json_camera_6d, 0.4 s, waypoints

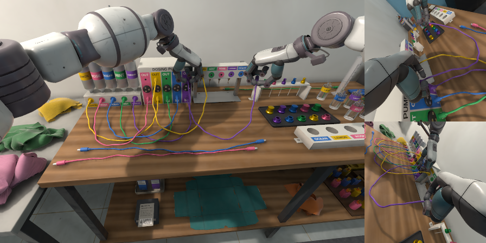R 283 -141 640, -4 62 78, -82 -47 33, 0, tips 21 50 133, 28 67 136, 9 55 79. L 24 -172 736, -5 67 74, -99 8 -14, 1, tips 24 -43 133, 27 -74 135, 8 -54 93. Base. Head -5 38. Camera 1247, 0 -79 -62
{"right": {"position": [0.283, -0.141, 0.640], "rotation": [-0.575, 0.624, -0.529, -0.817, -0.471, 0.332], "gripper": 0.000, "thumb": [0.021, 0.050, 0.133], "index": [0.028, 0.067, 0.136], "middle": [0.009, 0.055, 0.079]}, "left": {"position": [0.024, -0.172, 0.736], "rotation": [0.158, 0.734, -0.661, -0.986, 0.083, -0.143], "gripper": 0.001, "thumb": [0.024, -0.043, 0.133], "index": [0.027, -0.074, 0.135], "middle": [0.008, -0.054, 0.093]}, "base": [0.000, 0.000, 0.000], "head": [-0.080, 0.666]}

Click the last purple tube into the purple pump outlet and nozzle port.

{"right": {"position": [0.309, -0.105, 0.624], "rotation": [-0.788, 0.485, -0.380, -0.615, -0.574, 0.540], "gripper": 0.000, "thumb": [0.029, 0.076, 0.116], "index": [0.033, 0.042, 0.117], "middle": [0.009, 0.055, 0.079]}, "left": {"position": [0.025, -0.170, 0.719], "rotation": [0.157, 0.734, -0.661, -0.986, 0.083, -0.143], "gripper": 0.003, "thumb": [0.024, -0.041, 0.133], "index": [0.026, -0.075, 0.135], "middle": [0.008, -0.054, 0.092]}, "base": [0.000, 0.000, 0.000], "head": [-0.079, 0.666]}
